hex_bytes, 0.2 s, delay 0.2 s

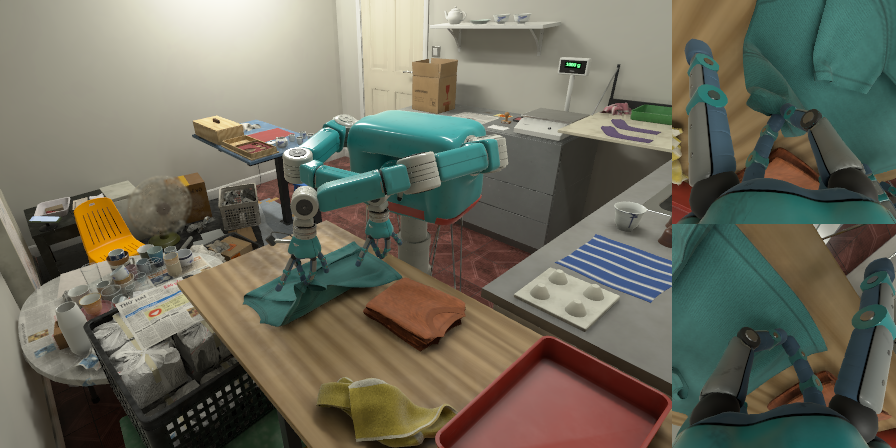R 86 708 1131, -1 100 0, 62 1 -78, 0, tips 0 -5 121, 88 0 115, 0 6 123, -88 0 115. L -128 647 937, -10 99 -9, -67 0 74, 0, tips 0 4 125, 83 0 119, 0 -8 124, -75 0 122. Base. Camera 760, -3 46 89, 100 7 0

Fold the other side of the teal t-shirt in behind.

7DB8A7819801811801BED800800800800800800800800800800800800800800800800800800FFF800800800800800800800800800800800800800800800
